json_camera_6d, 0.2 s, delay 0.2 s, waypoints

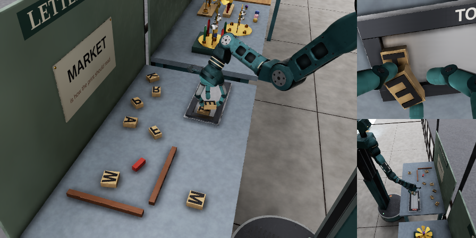R 124 -76 1275, -3 76 65, 82 -35 45, 46, tips 0 -34 152, 19 11 149, -32 18 152. Base. Camera 1674, 4 -76 -65
{"arm": {"position": [0.124, -0.076, 1.275], "rotation": [-0.565, -0.547, 0.617, 0.824, -0.346, 0.449], "gripper": 0.046, "thumb": [0.000, -0.034, 0.152], "index": [0.019, 0.011, 0.149], "middle": [-0.032, 0.018, 0.152]}, "base": [0.000, 0.000, 0.000]}

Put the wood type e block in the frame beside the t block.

{"arm": {"position": [0.122, -0.090, 1.293], "rotation": [-0.286, -0.633, 0.719, 0.958, -0.159, 0.240], "gripper": 0.031, "thumb": [0.000, -0.024, 0.150], "index": [0.019, 0.011, 0.149], "middle": [-0.020, 0.011, 0.149]}, "base": [0.000, 0.000, 0.000]}
